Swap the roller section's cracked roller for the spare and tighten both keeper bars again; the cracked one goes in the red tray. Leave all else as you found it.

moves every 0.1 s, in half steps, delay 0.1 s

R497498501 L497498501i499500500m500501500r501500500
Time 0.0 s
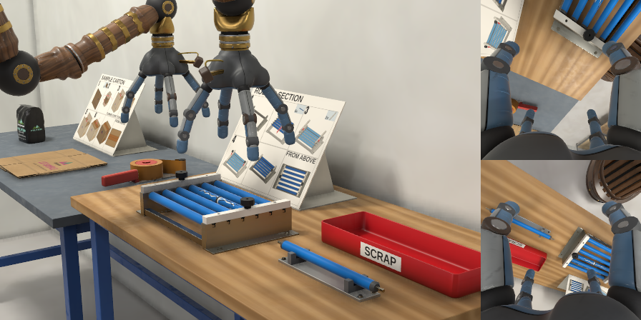C513 R496580628500600500472500596195t500390679i609500679m500609679r391500679e462471537 L447590769500600500527500404195t500610679i610500679m500390679r390500679e364554716

R491502511500506500500t500506500i494500500m500494500r506500500 L498502496500524500500t500494500i494500500m500506500r506500500
R483510529500514500500t500512500i489500500m500489500r511500500 L496510486500560500500t500488500i488500500m500512500r512500500
R471520548500520500500t500511500i489500500m500489500r511500500 L496514479500580500500t500489500i489500500m500512500r512500500
R462526564500528500500t500509500i489500500m500489500r511500500 L496514479500586500500t500491500i489500500m500511500r511500500
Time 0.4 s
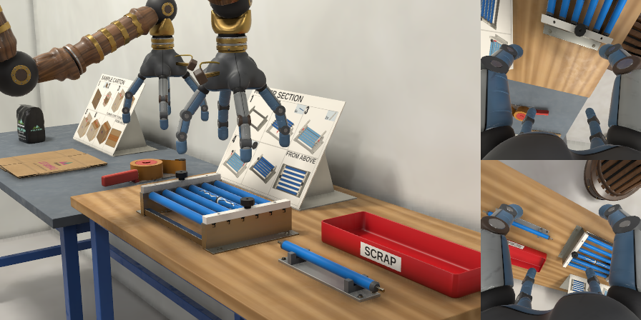C513 R493582633500600500480500598182t500399679i601500679m500601679r399500679e462473539 L447591767500600500497500400182t500601679i601500679m500399679r399500679e363554716

R456530574498532499500t500506500i489500500m500489500r511500500e513538561 L497514482500586500500t500494500i489500500m500511500r511500500
R454532577499534497500t500505500i489500500m500489500r511500500e511540567 L498514480498586499500t500495500i489500500m500511500r511500500
R455532576501534498500t500505500i489500500m500489500r511500500e506542564 L498514480498586499500t500494500i489500500m500511500r511500500
R455532576502534501500t500507500i489500500m500489500r511500500 L497514482500586500500t500493500i489500500m500511500r511500500
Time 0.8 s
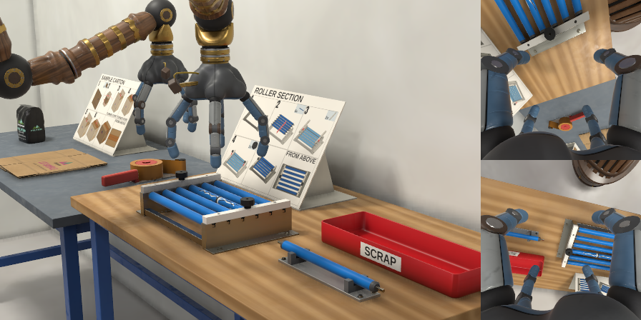C513 R484589649500600500505500600160t500408679i588500679m500588679r412500679e465481551 L447595762500600500435500424160t500592679i588500679m500413679r413500679e359555715

R455532576500534500500t500508500i489500500m500489500r511500500 L496514479500586500500t500492500i489500500m500511500r511500500
R455532576501534498500t500508500i489500500m500489500r511500500 L497514477500584500500t500492500i489500500m500511500r511500500
R457530572501534498500t500508500i489500500m500489500r511500500e494540566 L497512477500584500500t500491500i489500500m500512500r512500500
R460528567501530498500t500509500i489500500m500489500r511500500e494534566 L496512479500586500500t500491500i488500500m500512500r512500500
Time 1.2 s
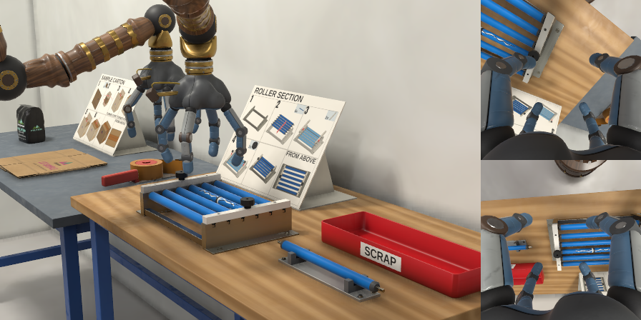C513 R475597666499600500532501595138t500417679i575500679m500575679r425500679e464492566 L447598758500600500402500480137t500583679i575500679m500426679r426500679e356556714

R467522555501524498500t500509500i488500500m500488500r512500500e492532553 L498514480500586500500t500491500i488500500m500512500r512500500
R474516540501518498500t500509500i488500500m500488500r512500500e491526539 L498514480500584500500t500491500i488500500m500512500r512500500
R484510523501512498500t500509500i488500500m500488500r512500500e493514524 L499508483500562500500t500490500i488500500m500512500r512500500
Rt500511500i487500500m500487500r513500500 L498502492500526500500t500488500i488500500m500512500r512500500
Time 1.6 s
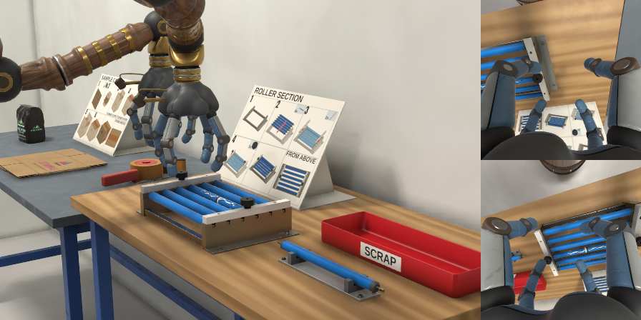C513 R468601677500600499548501588113t500428679i561500679m500561679r439500679e462499578 L447601754500600500410500543112t500571679i561500679m500440679r440500679e354557713

Rt500512500i487500500m500487500r513500500 L498500496t500488500i487500500m500513500r513500500
Rt500512500i487500500m500487500r513500500 Lt500488500i487500500m500513500r513500500
R498498499t500513500i487500500m500487500r513500500 Lt500487500i487500500m500513500r513500500
Rt500513499i487500499m500487499r513500499 Lt500487500i487500500m500513500r513500500
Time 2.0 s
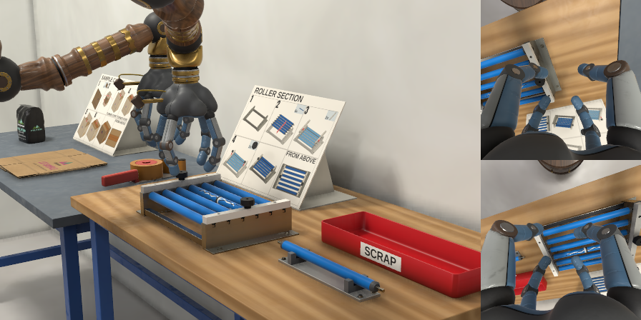C513 R468602678500600500549500587083t500443679i546500679m500546679r454500679e462499579 L447602753500600500413500549082t500556679i546500679m500455679r455500679e354557713

Rt500513499i492500499m500492499r508500499 Lt500487500i493500500m500506500r506500500
R497496498t500513500i494500500m500494500r506500500 L496496500t500487500i494500500m500506500r506500500
Rt500512500i496500500m500496500r504500500 Lt500487500i496500500m500504500r504500500
R497498498t500505500i499500500m500499500r501500500 Lt500493497i486500495m500515495r515500495
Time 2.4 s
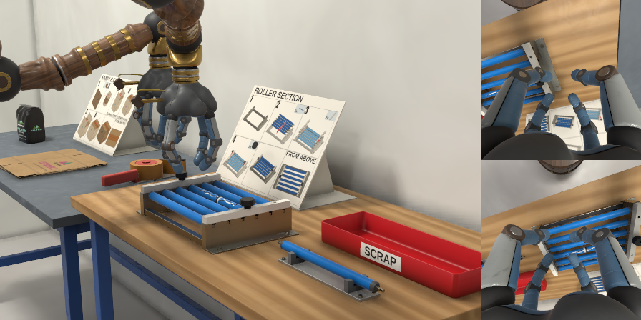C513 R468601678500600500549500587054t500461679i535500679m500535679r465500679e462499579 L446602753500600500412500548052t500537679i535500679m500465679r465500679e353557713

Rt500507497i485500495m500485495r515500495 Lt500498499i498500499m500502499r502500499
Rt500502500i498500500m500498500r502500500 Lt500498500m500499500r499500500
Rt500505499i494500498m500494498r506500498 Li505500502 B500499501
Rt500499501i506500502m500506502r494500502 B503493505
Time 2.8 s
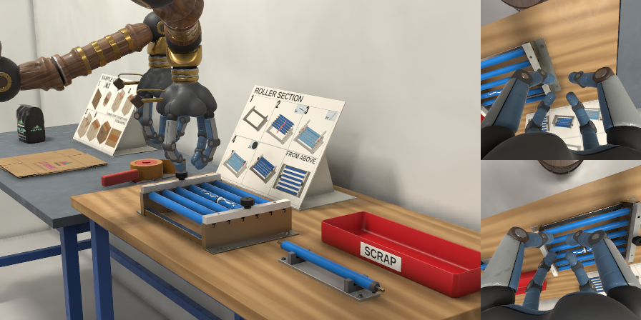C513 R468601678500600500549500587042t500466678i528500677m500528677r472500677e462499579 L446602753500600500412500548045t500534678i531500678m500469678r469500678e353557713

Rt500502499i498500499m500498499r502500499 B509483512
R500500496502500501500t500500501i504500502m500504502r496500502 B515471520
Ri503500501m500503501 B519461526
B523454532
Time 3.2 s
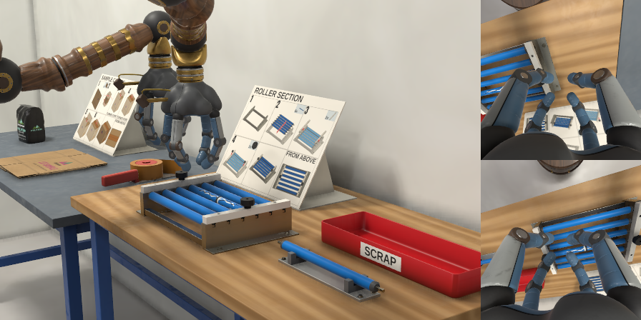C513 R472601678500600500544500590043t500467678i530500678m500530678r470500678e469499577 L447602752500600500410500544045t500532679i533500679m500468679r468500679e356557708

R502498494 B527448536
Rr499500500 B528445538
B528445539
B528448538
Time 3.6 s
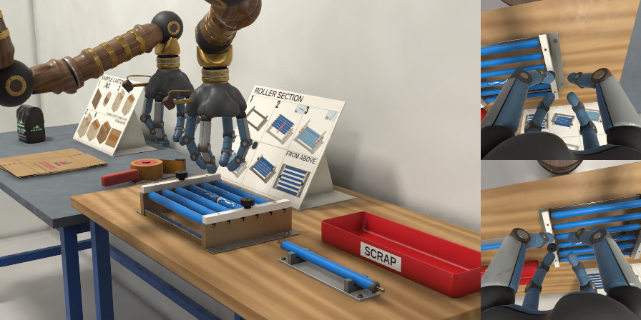C513 R488602674500600500533500595046t500467679i533500679m500533679r468500679e499499575 L453602744499600500405500532045t500532679i533500679m500468679r468500679e369557689

B525452534
B521459529
B517467524
B512477516
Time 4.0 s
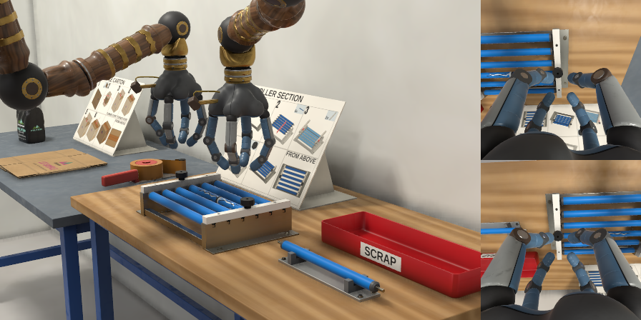C513 R497602673500600500525500597046t500467679i533500679m500533679r467500679e515499576 L457601741499600500403499524045t500532679i533500679m500468679r468500679e376557679

B505488508
hold
hold
hold
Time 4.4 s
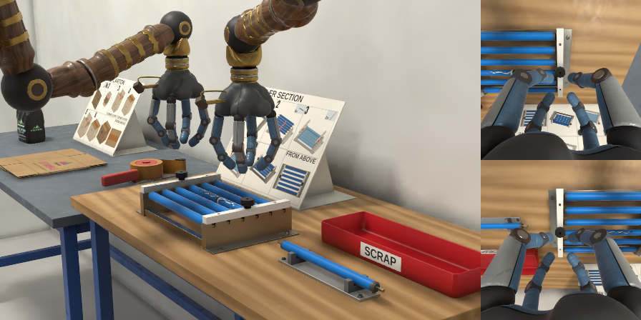C513 R499601673500600500522500597046t500467679i533500679m500533679r467500679e521499577 L458601740500600500402500522045t500532679i533500679m500468679r468500679e380557675

hold
hold
hold
hold
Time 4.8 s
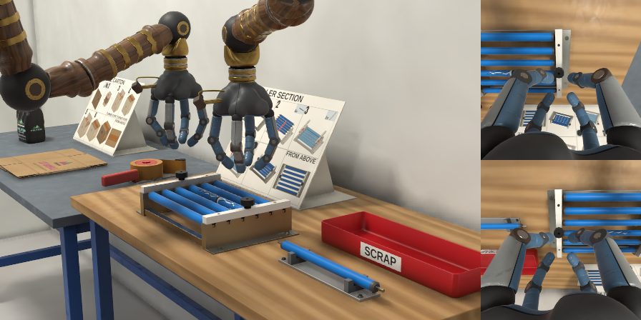C513 R499601674500600500522500597046t500467679i533500679m500533679r467500679e521499577 L458602740500600500402500522045t500532679i533500679m500468679r468500679e380557676

hold
hold
R497500500500506500500r501500500 L496500498500506500500
R500512497500540500500t500502499i497500499m500497499r503500499 L500512497500534500500t500498499i497500499m500502499r502500499
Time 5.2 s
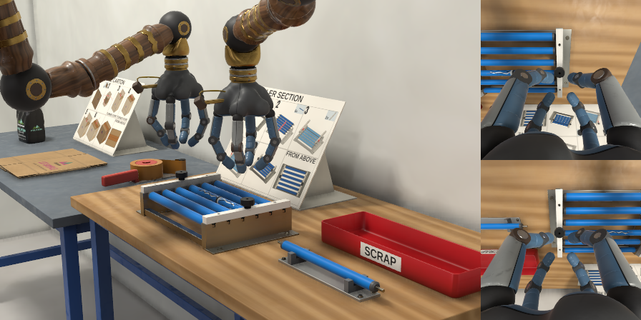C513 R499601674500600500523500597046t500467679i533500679m500533679r467500679e521499576 L458602740500600500403500523045t500532679i533500679m500468679r468500679e380557675

R502526496500578500500t500507497i490500496m500490496r511500495e476546489 L502526496500564500500t500493497i490500496m500510496r510500496
R502532496500594500500t500502500i497500499m500497499r503500499e471554489 L500532494500578500500t500498499i497500499m500503499r503500499
R500532497501594499500t500506498i491500496m500491496r510500496e466554491 L500532494501580499500t500494497i491500496m500509496r509500496
R500532497501594499500t500497502i504500503m500504503r495500503e464554490 L500530497501580499500t500503502i504500502m500496502r496500502
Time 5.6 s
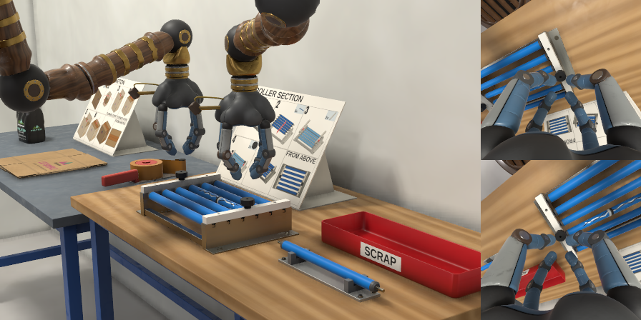C513 R500607673500600500573500568036t500471677i527500677m500527677r474500676e517508574 L458608740499600500425500566035t500528677i527500677m500473676r473500676e379557675

R499530496501594499500e461554490 L499530496500580500500t500499500i497500499m500502499r502500499
R499532496501594499500i506500503m500506503e458556493 L497530497501580499500t500495498i492500497m500508497r508500497
R499532499501596499500e456554497 L499530499501580499500t500502501i504500502m500496502r496500502
R499532499500596500500e455552499 L499532499500580500500
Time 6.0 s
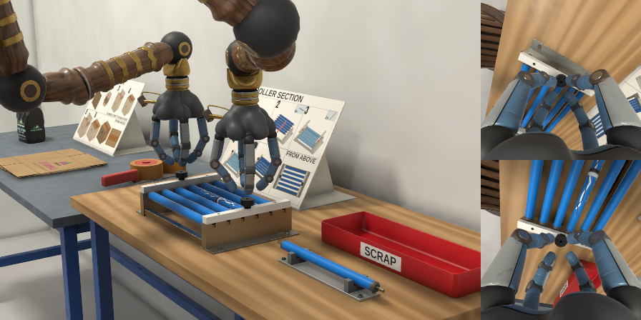C513 R500615673500600500600500502041t500469679i530500679m500530679r470500679e508520571 L458615739500600500477500597028t500525676i522500675m500478675r478500675e377557674

R499530499500590500500e453548500 L499530499500576500500
R499528499500574497500e460538502 L499526499500558497500
R499524499500554497500e470526503 L499520499500538497500
R497514497501528499500 L497510497500518500500
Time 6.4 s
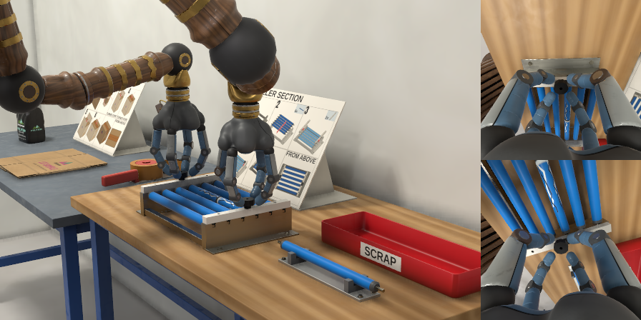C513 R500622673500600500582500442042t500469679i531500679m500531679r470500679e498530571 L458622740500600500528500596041t500530678i530500679m500470678r470500678e376558674

hold
hold
hold
hold
R499498499 L500498497
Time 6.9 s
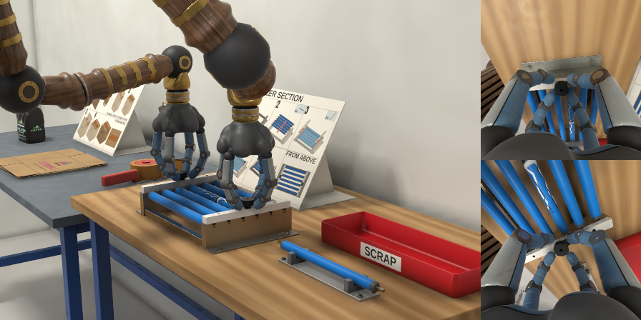C513 R500623673500600500577500436042t500469679i531500679m500531679r470500679e496533570 L458622739500600500532500595041t500531679i530500679m500470678r470500678e376558674

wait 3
R500498497t500506500i495500500m500495500r505500500 Lt500495500i495500500m500505500r505500500
Rt500510500 Lt500490500i490500500m500510500r510500500
R500498497500498500500t500505500i495500500m500495500r506500500 L500498497500498500500t500493497i490500496m500510496r510500496
Rt500505500i494500500m500494500r506500500 Lt500499500i499500500m500501500r501500500
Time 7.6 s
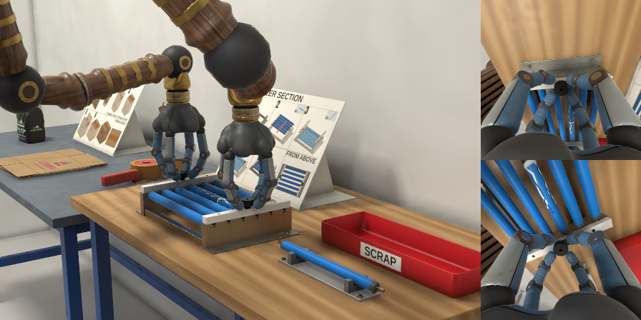C513 R500623673500600500577500436034t500474679i528500679m500528679r472500679e496532570 L458622739500600500532500595033t500526679i527500679m500473679r473500679e376558674

R497498497500498500500t500501500i495500500m500495500r505500500 L499498499500498500500t500496498i494500497m500505497r506500497
Rt500504498i496500498m500496498r504500498 Lt500484493i479500489m500520490r521500490
R500500497500498500500t500509495i488500493m500488493r513500493 L497498497501498499500t500474485i464500477m500535477r535500477
R499500499500496500500t500512493i484500490m500484490r516500490 L497498497501496499500t500471482i460500472m500540472r540501472
